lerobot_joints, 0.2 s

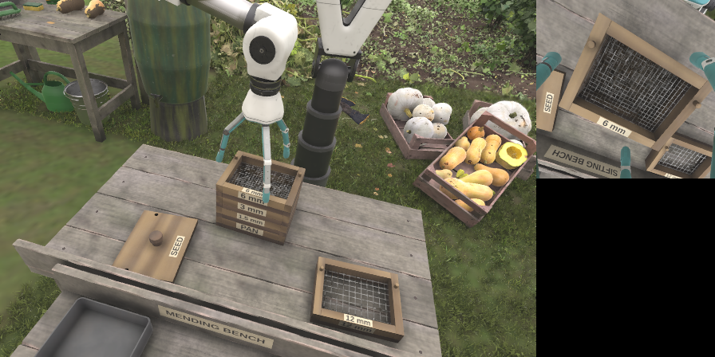R joints 94 58 -110 131 80 -76 -1, 446 -211 961, 0 0 -100, 25 97 0, 175, tips 0 -96 199, 83 48 200, -84 48 199. Torso joints 450. Camera 1041 -203 1460, -75 3 -66, -5 99 10
{"j1.pos": 94.2, "j2.pos": 57.5, "j3.pos": -109.9, "j4.pos": 130.7, "j5.pos": 80.4, "j6.pos": -76.1, "j7.pos": -1.4, "grip.pos": 100, "thumb_x.pos": 0.0, "thumb_y.pos": -96.0, "thumb_z.pos": 199.4, "index_x.pos": 83.0, "index_y.pos": 48.0, "index_z.pos": 199.8, "middle_x.pos": -83.5, "middle_y.pos": 48.1, "middle_z.pos": 199.4, "t1.pos": 449.8}

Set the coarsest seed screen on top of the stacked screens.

{"j1.pos": 96.0, "j2.pos": 55.5, "j3.pos": -107.8, "j4.pos": 129.4, "j5.pos": 84.1, "j6.pos": -77.9, "j7.pos": -1.7, "grip.pos": 100, "thumb_x.pos": 0.0, "thumb_y.pos": -95.7, "thumb_z.pos": 199.9, "index_x.pos": 82.6, "index_y.pos": 47.3, "index_z.pos": 200.3, "middle_x.pos": -82.8, "middle_y.pos": 47.5, "middle_z.pos": 199.9, "t1.pos": 449.8}
